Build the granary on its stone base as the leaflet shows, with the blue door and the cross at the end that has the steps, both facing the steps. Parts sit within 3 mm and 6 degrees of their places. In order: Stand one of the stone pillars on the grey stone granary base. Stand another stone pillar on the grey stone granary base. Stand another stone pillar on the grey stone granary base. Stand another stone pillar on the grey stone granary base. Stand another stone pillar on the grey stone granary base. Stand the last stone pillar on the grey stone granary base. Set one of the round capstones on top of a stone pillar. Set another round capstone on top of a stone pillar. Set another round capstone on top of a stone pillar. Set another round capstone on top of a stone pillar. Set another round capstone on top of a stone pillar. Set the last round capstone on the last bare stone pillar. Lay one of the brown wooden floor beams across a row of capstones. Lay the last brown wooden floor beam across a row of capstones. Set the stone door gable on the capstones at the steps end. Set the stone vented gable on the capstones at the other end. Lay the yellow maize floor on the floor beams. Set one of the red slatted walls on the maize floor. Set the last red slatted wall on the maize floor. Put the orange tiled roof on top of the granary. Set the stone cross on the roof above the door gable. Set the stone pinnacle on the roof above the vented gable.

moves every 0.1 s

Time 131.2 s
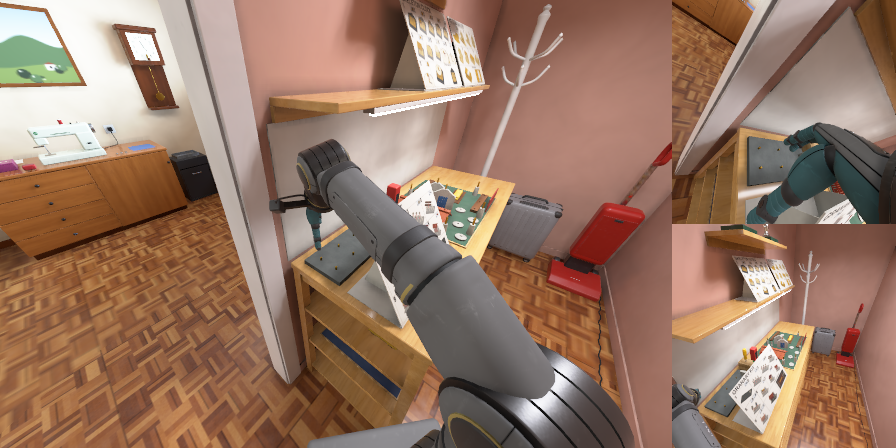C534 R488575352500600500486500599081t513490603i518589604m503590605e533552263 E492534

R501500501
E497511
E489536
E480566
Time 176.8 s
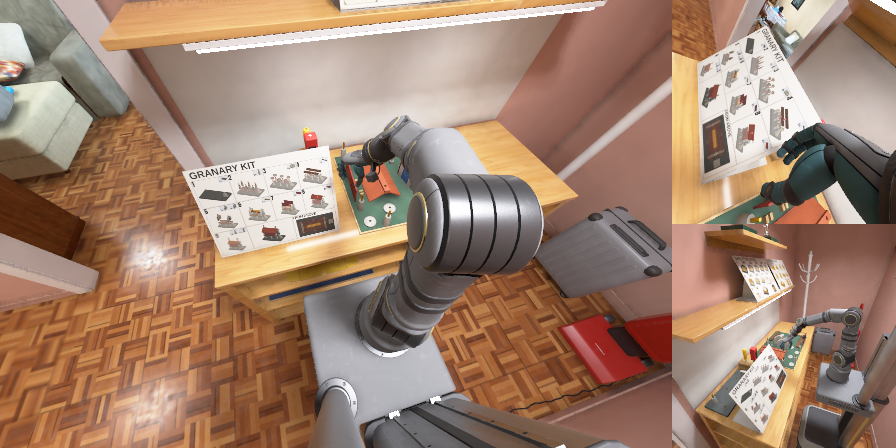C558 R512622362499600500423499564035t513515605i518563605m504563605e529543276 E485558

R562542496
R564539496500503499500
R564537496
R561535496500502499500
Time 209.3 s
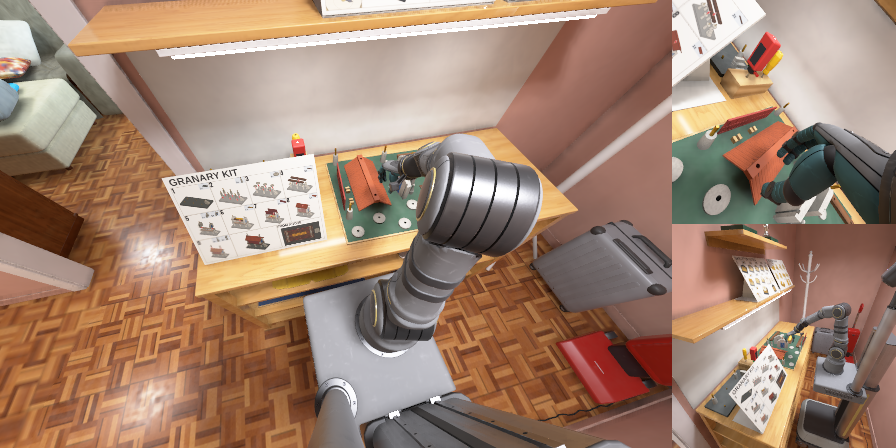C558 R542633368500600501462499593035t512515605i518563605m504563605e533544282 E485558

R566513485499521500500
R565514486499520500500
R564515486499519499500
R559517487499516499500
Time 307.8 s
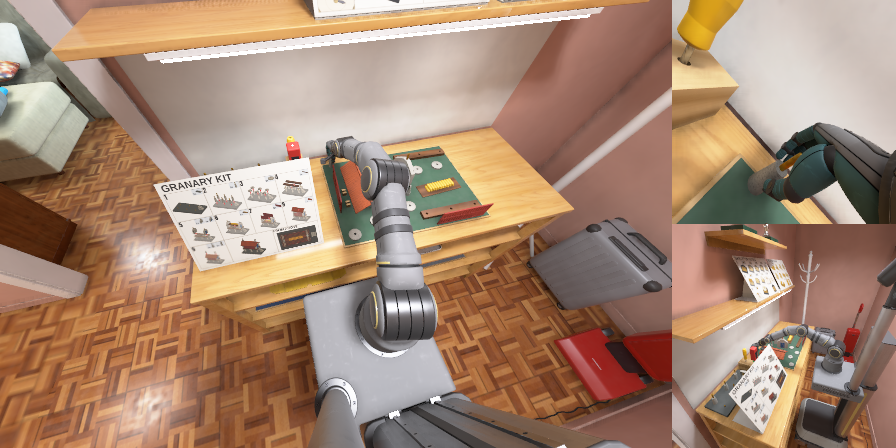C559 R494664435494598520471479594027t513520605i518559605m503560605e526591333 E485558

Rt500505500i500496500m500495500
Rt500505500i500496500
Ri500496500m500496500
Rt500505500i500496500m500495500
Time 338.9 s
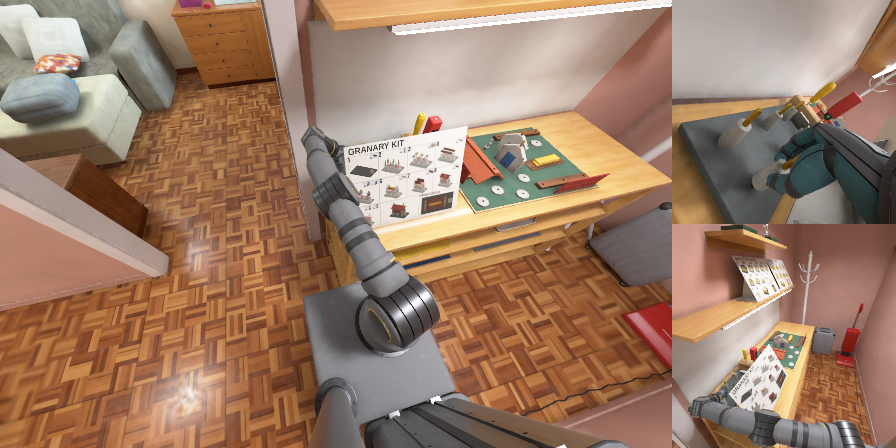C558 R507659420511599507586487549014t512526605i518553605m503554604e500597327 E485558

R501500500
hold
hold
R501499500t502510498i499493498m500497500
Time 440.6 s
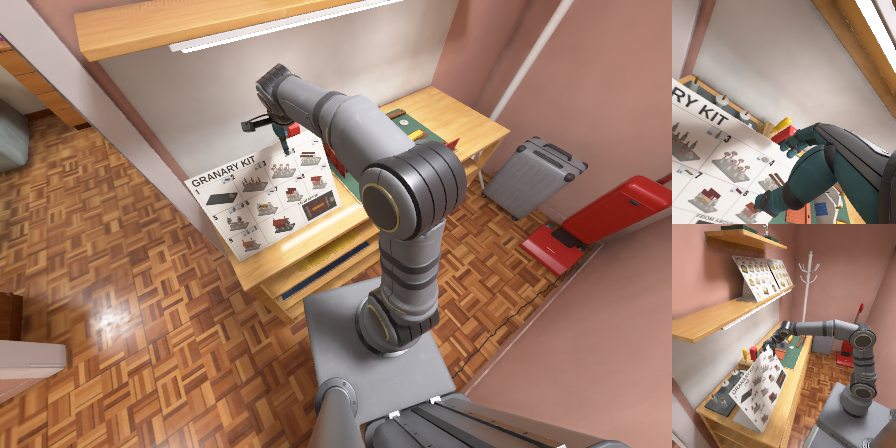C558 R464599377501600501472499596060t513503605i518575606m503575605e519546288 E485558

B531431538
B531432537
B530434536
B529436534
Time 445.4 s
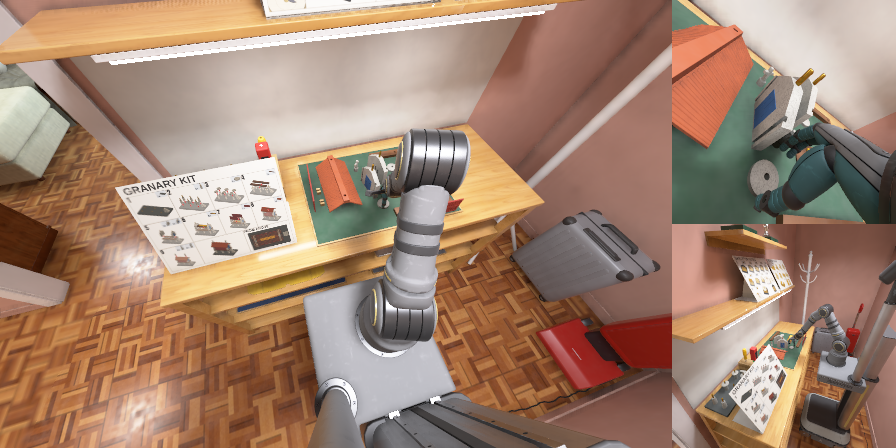C558 R545666382500600500519500598060t513503605i518575606m503575605e533556310 E485558

hold
hold
hold
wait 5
R501507500
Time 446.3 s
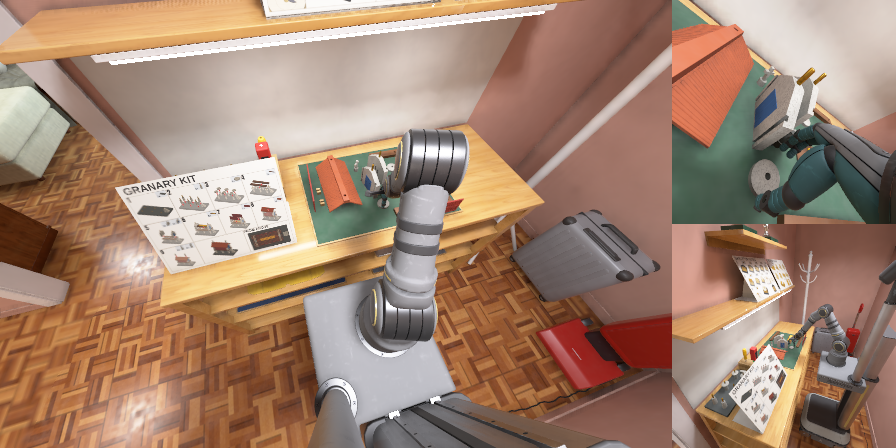C558 R545666382500600500519500598060t513503605i518575606m503575605e533556310 E485558

R502514500500500499500
R502518500
R501517500
R501512500
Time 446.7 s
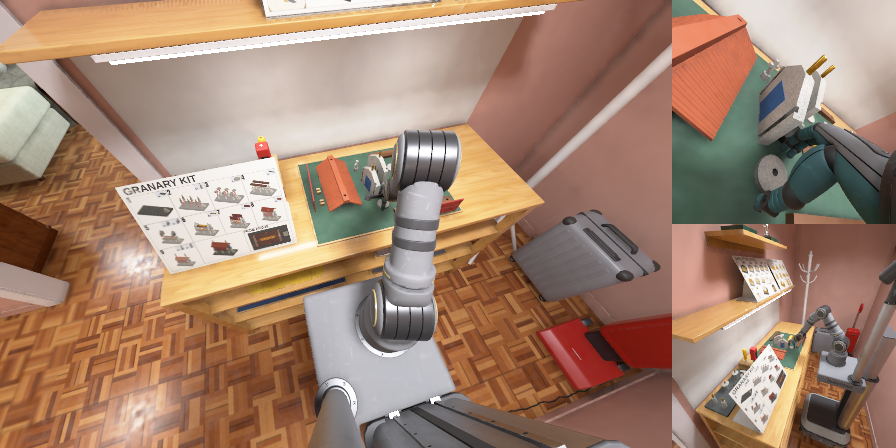C559 R545672382500600500519500598060t513503605i518575606m503575605e532559313 E485558

hold
hold
hold
hold
Rt500504500i500496500m500495500
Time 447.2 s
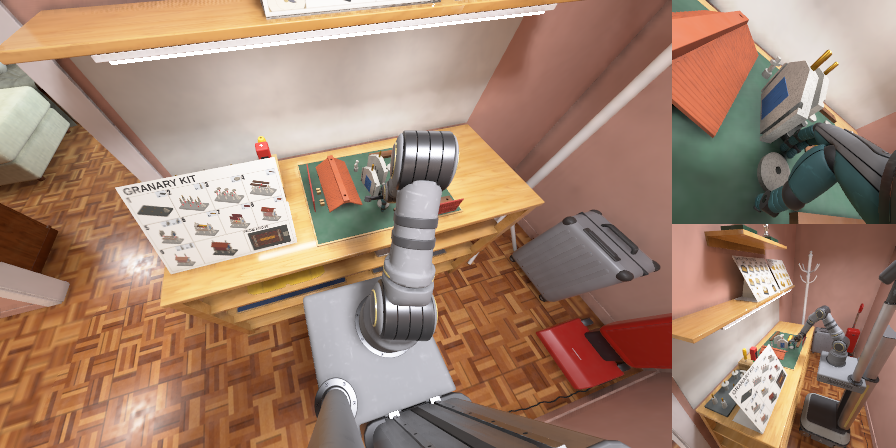C558 R545673382501600500519500598060t513503605i518575606m503575605e532560314 E485558

hold
Rt500504500m500495500
Rt500504500i500496500m500495500
Rt500504500i500496500m500495500
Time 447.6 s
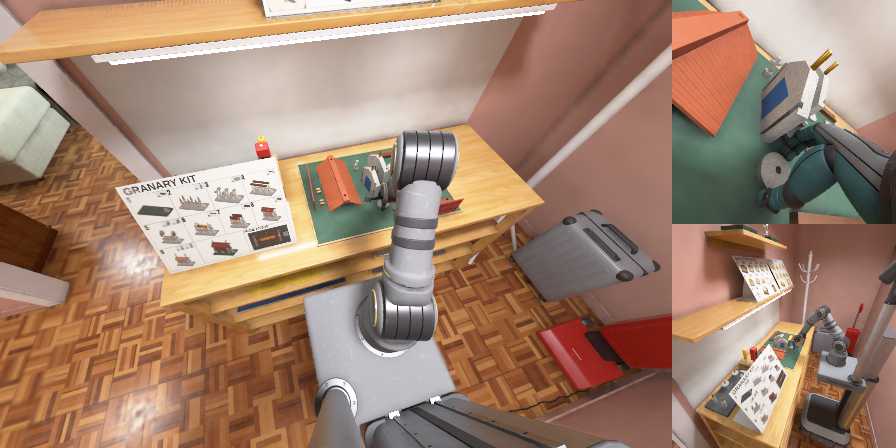C558 R545673382501600500519500598049t513508605i518570606m503569605e532560314 E485558

R500500500t500504500i500496500m500495500
Rt500504500i500496500m500495500
Rt500504500i500495500m500495500
Rt499500500i500495500m500499500
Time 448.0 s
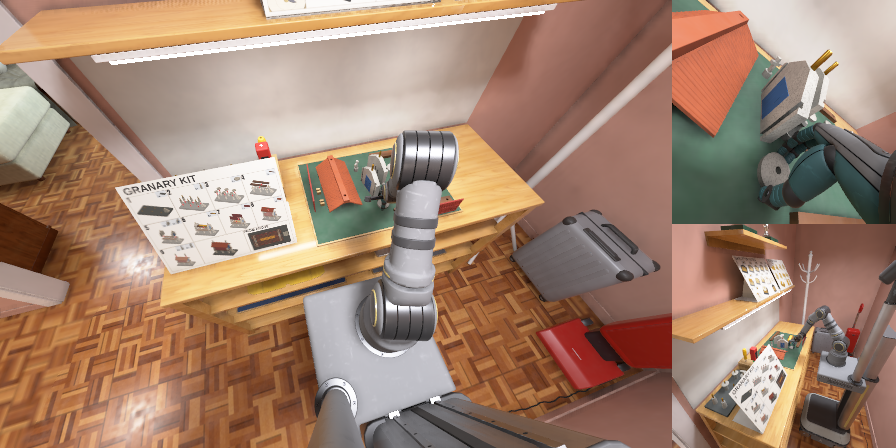C559 R545673382501600500519500598042t513511605i518566606m503564606e532560314 E485558

Rt500499500i500494500
Rt500503499i500498499m500498499
Rt501510499i499496499m500496499
Rt501515498i499494499m500495499
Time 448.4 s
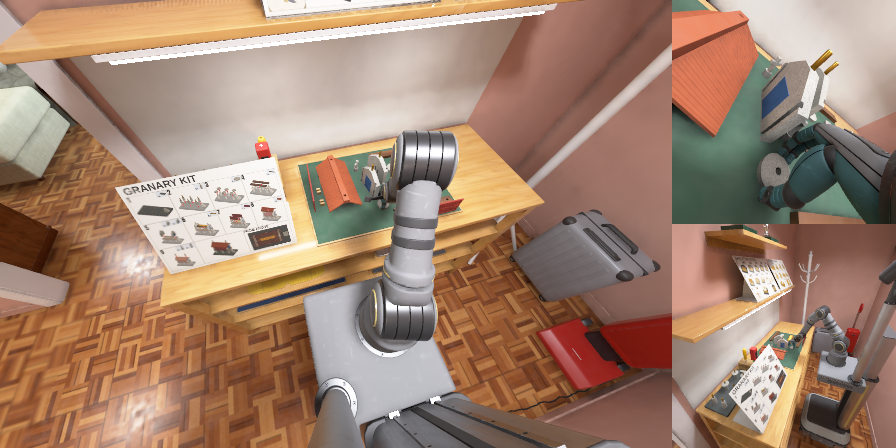C559 R545673382501600500519500598040t513511604i518564605m503564605e532560314 E485558

hold
R500494500t501514498i500492499m500494499
R500484500
R500470500500499500500
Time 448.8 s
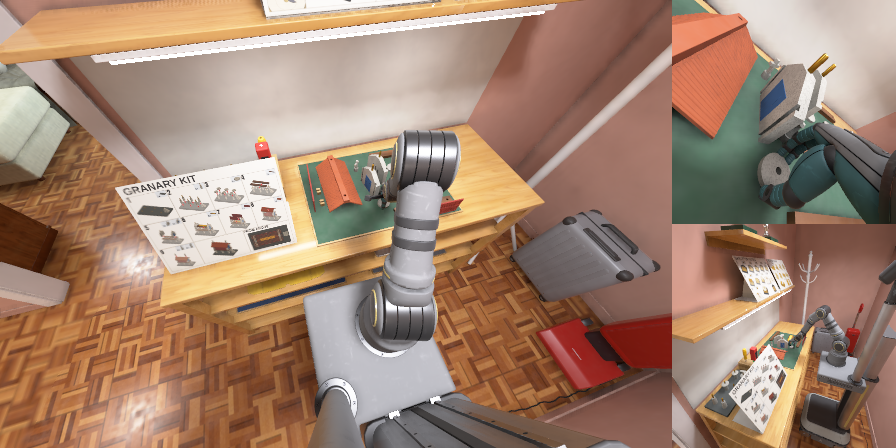C559 R545671381501600500519500598039t513512604i518564605m503564605e532559313 E485558

R499455500500496500500
R495445500500493500500
R490438500500490500500
R482436499500487500500
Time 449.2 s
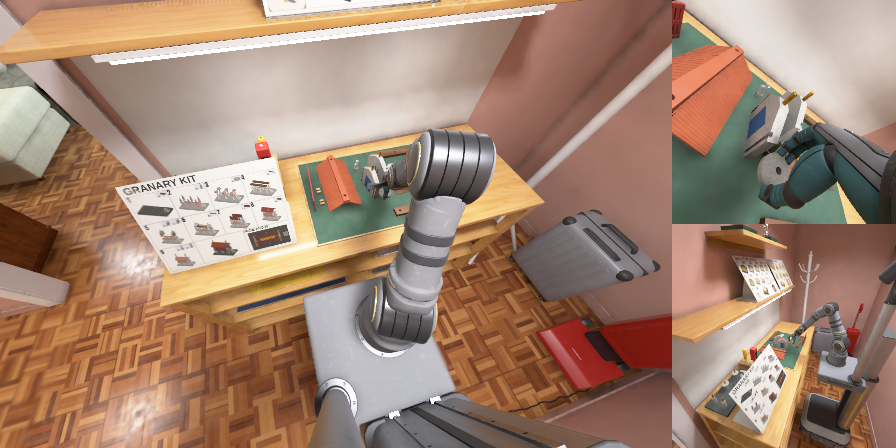C558 R543654382500600500512500599039t513512604i518564605m503564605e535552302 E485558

R473437499500486500500
R464441498500484500500
R455448498499483500500
R448454497499482500500
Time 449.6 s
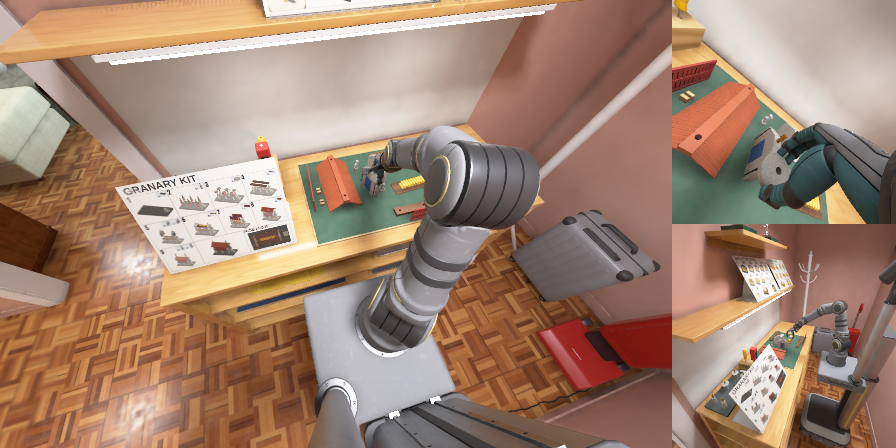C558 R532635381501600500495500600039t513512604i518564605m503564605e537546290 E485558

R442459497499482501500
R440462497500482501500t500513499
R439464497500481501500
R439464497500481501500
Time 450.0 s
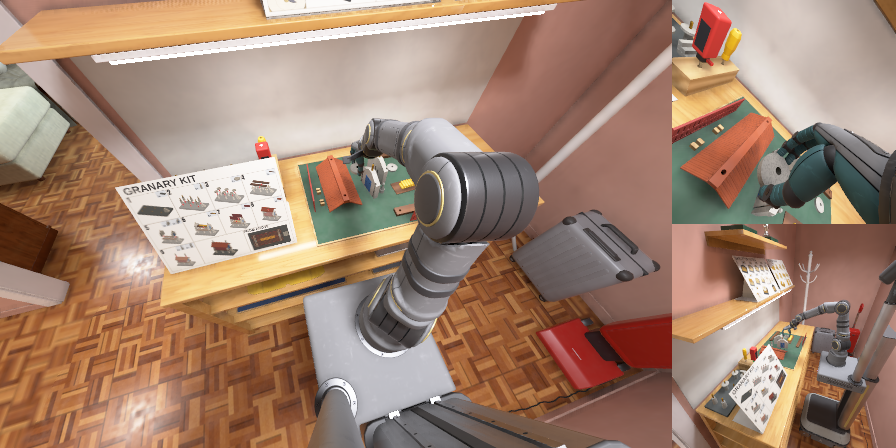C558 R513623380501600500475500597039t513512605i518564605m503563605e533544284 E485558

R439465497500481500500
R439465497500482500500
R439465496500482500500
R439465496499483501500
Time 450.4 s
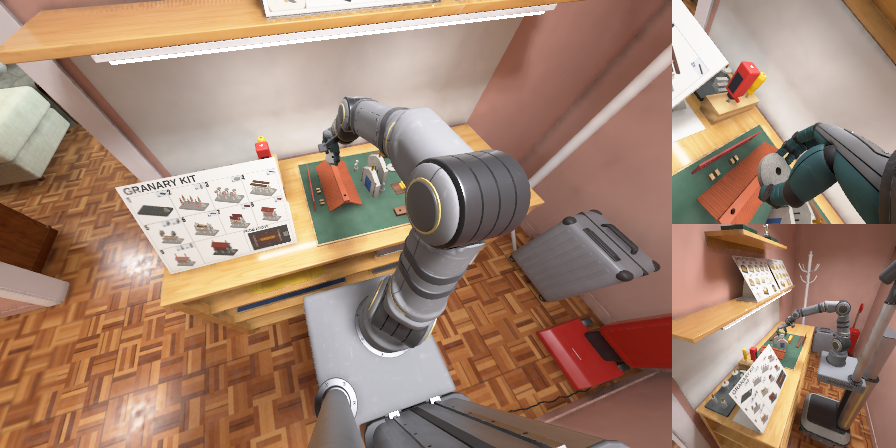C558 R494612378501600500456500590039t513512605i518564605m503563605e531544284 E485558

R439465496499483501500
R440465497500485501500
R441465497500486501500
R446468497500488500500
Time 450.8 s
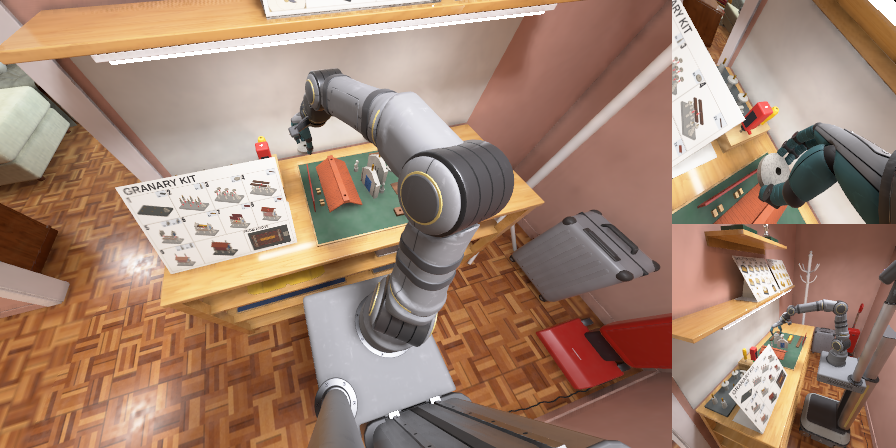C558 R475601377500600500442500581039t513512605i518564605m503563605e530545288 E485558

R451471497500490500500
R464479498500493500500
R478487499
hold
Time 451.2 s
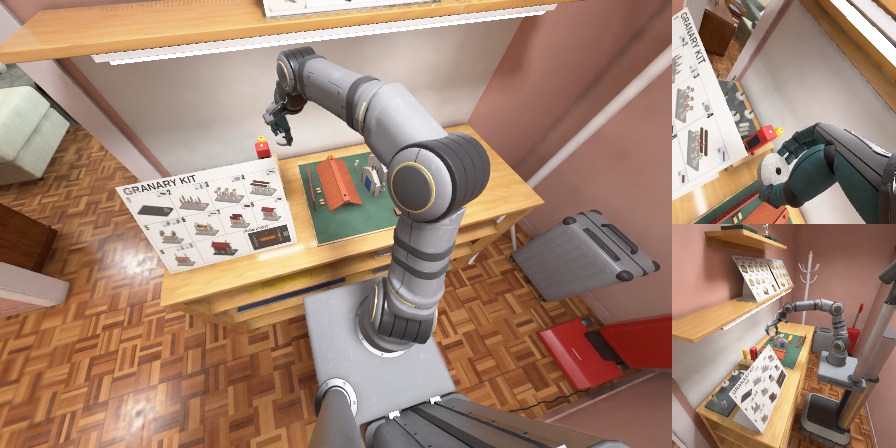C558 R464595376501600500436501577039t513512605i518564605m503563605e528547294 E485558

hold
R500499501
hold
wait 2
B500501499
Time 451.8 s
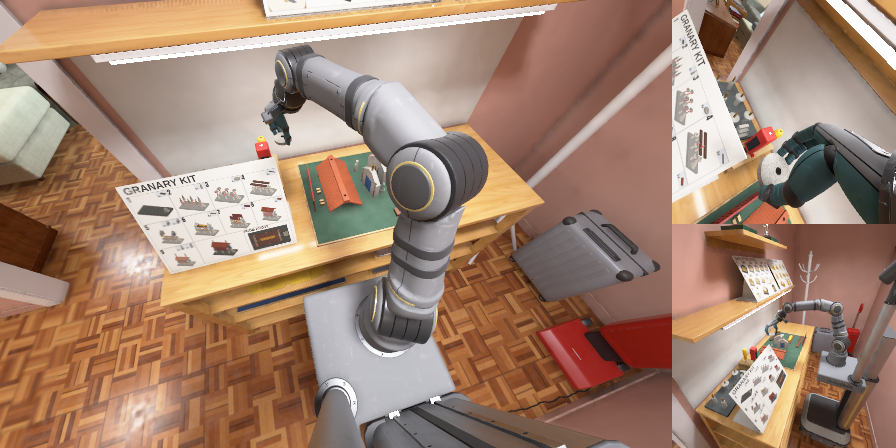C558 R463594376500600500436500577039t513512605i518564605m503563605e528548295 E485558

B498505497
B495511494
B493518491
B491524488
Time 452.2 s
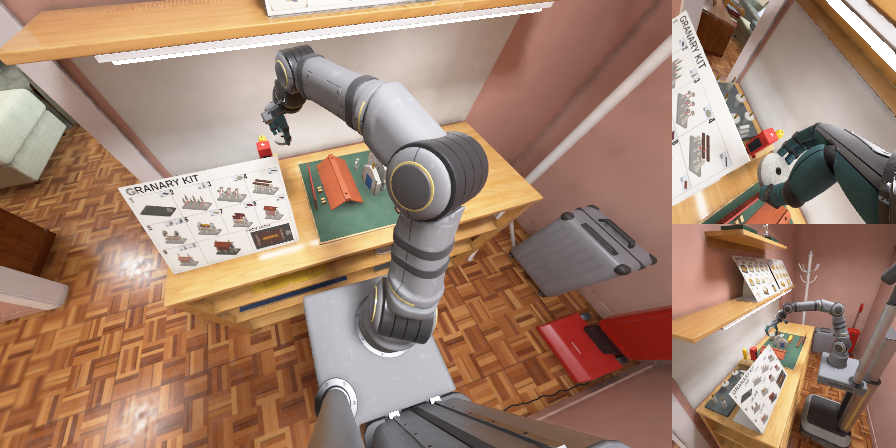C558 R463594376500600500436500577039t513512605i518564605m503563605e529548295 E485558

B488530484
B486535481
B484540478
B482546476
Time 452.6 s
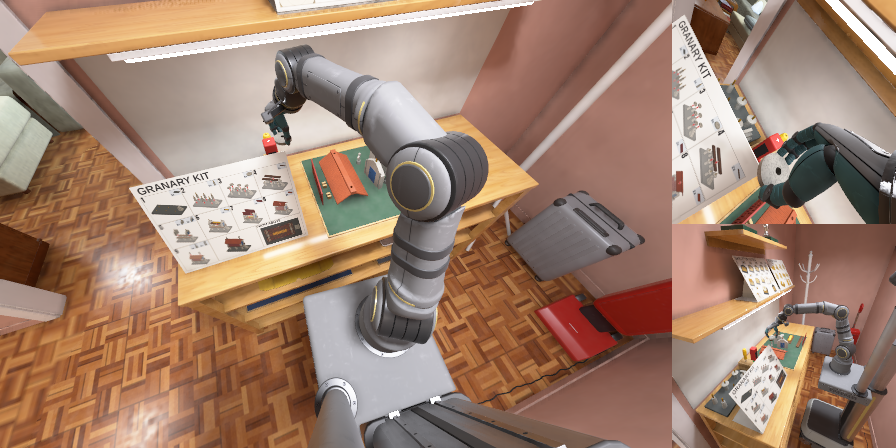C559 R463594376500600500436500577039t513512605i518564605m503563605e528548295 E485558

B481551473
B480555471
B478558469
B476562467
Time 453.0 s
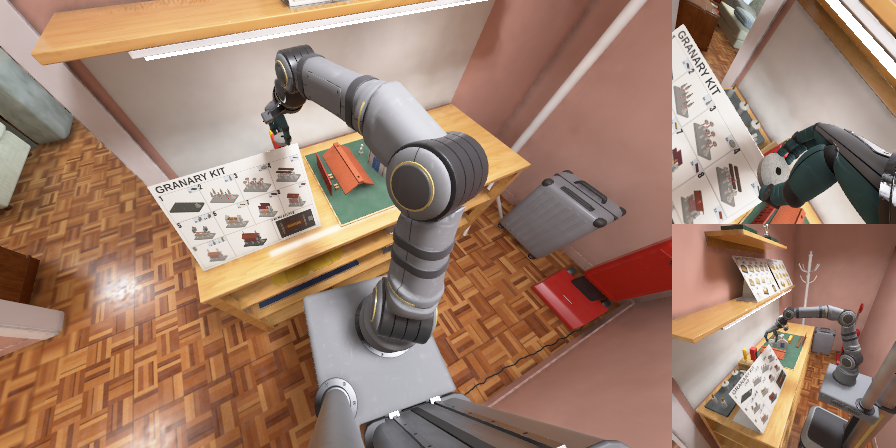C559 R463594376500600500436500577039t513512605i518564605m503563605e528548295 E485558

B475565466
B475568464
B475569463
B474571463
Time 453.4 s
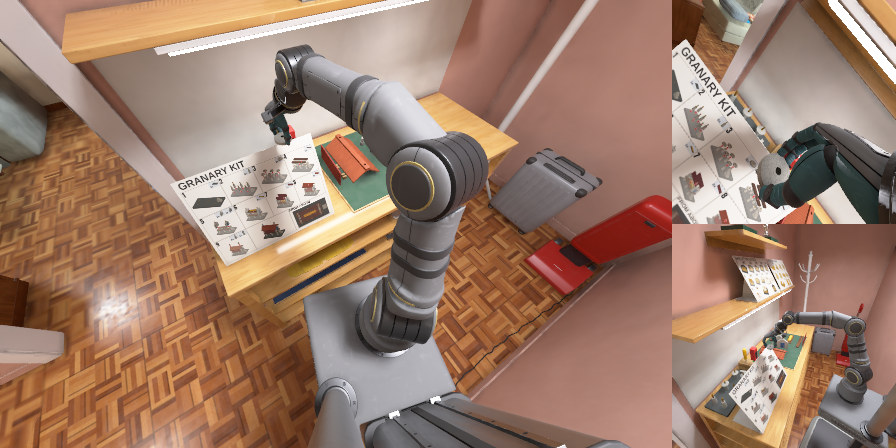C558 R463594376500600500436500577039t513512605i518564605m503563605e528548295 E485558

Rt499513498 B473571462
B473572462
B474571462
B474571463
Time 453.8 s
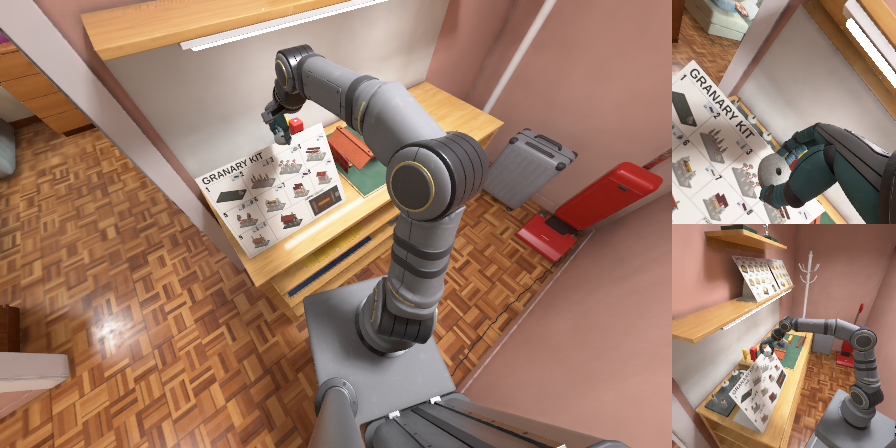C558 R463594376500600500436500577039t512512605i518563605m503564605e531548297 E485558

B475569464
B475567465
B476564466
B477561467
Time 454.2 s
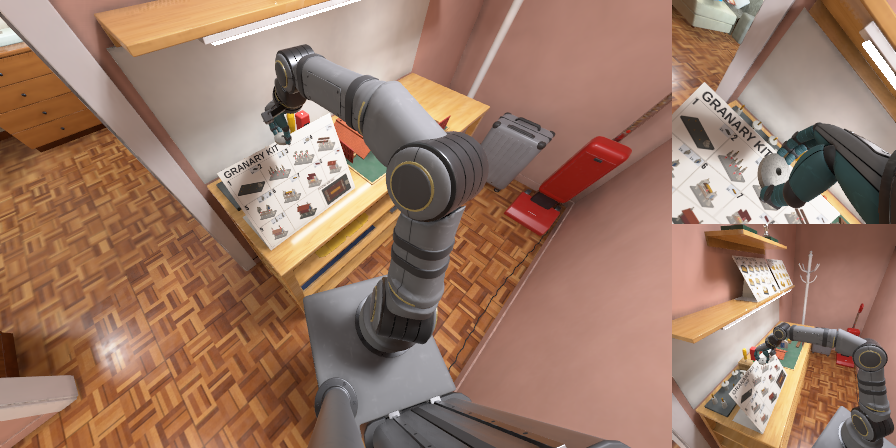C558 R463594376500600500436500577039t512512605i518563605m503564605e530548297 E485558

B478558469
Rt502513498m501494498 B480554471
B481549474
B483544477
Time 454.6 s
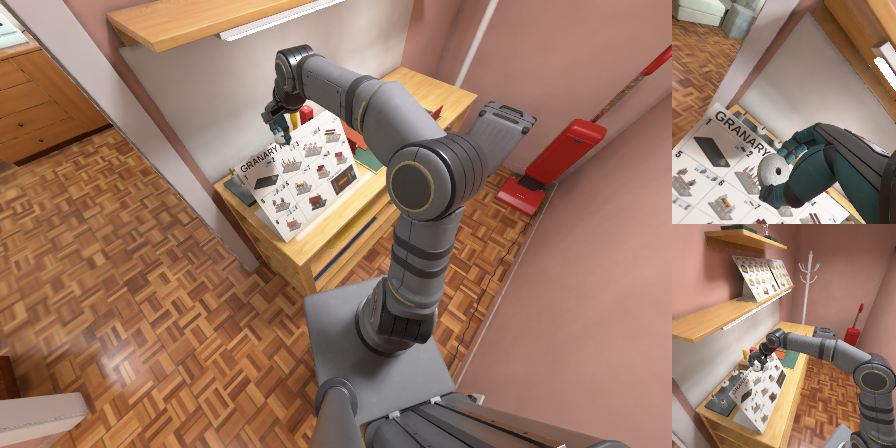C558 R463594376501600500436500577039t513512605i518563605m503563605e529548295 E485558

B485539479
B487534482
B489528485
B491522488
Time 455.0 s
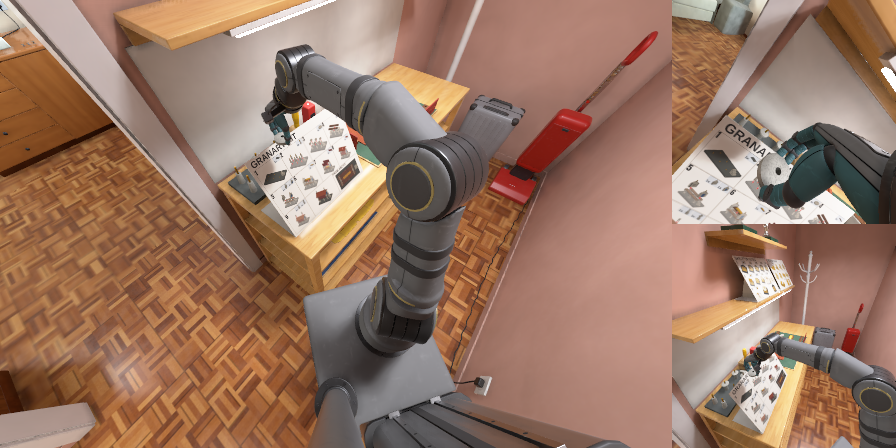C558 R463594376501600500436500577039t513512605i518563605m504563605e529548296 E485558

B494516491
B496510495
B498504497
B500505494
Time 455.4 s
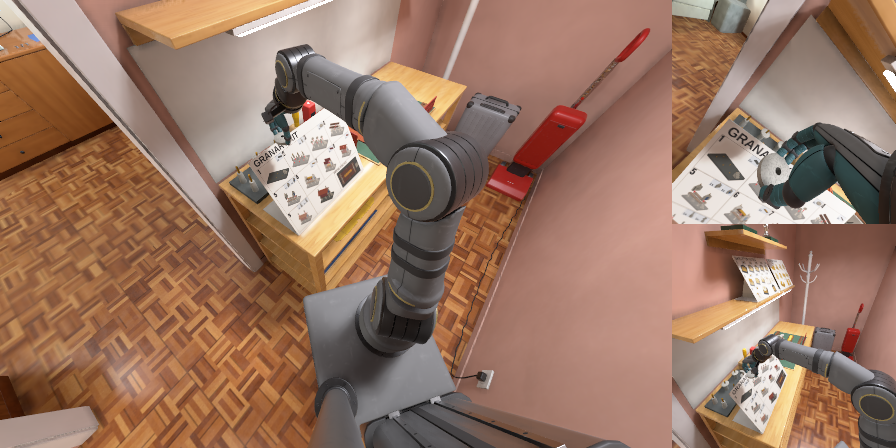C558 R463594376501600500436500577039t513512605i518563605m504563605e529548295 E485558

B501512486
B501522476
B501531466
B502540457
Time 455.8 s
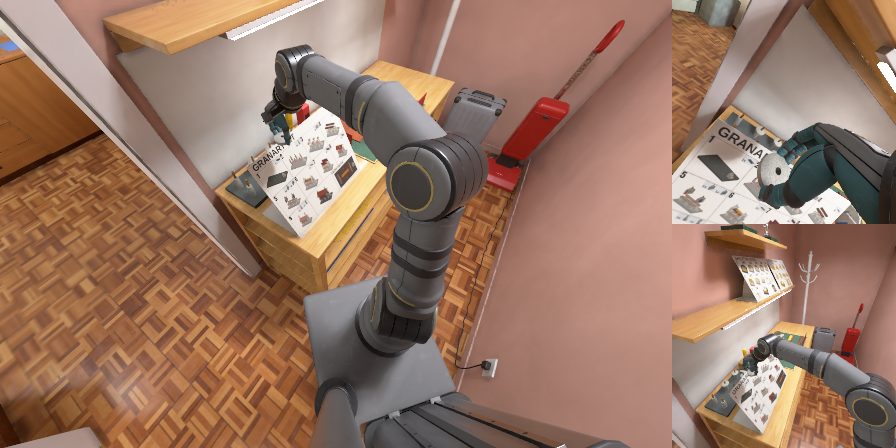C558 R463594376500600500436500577039t513512605i518563605m504563605e529548295 E485558

B503547448
B504554440
B505560434
B505565428
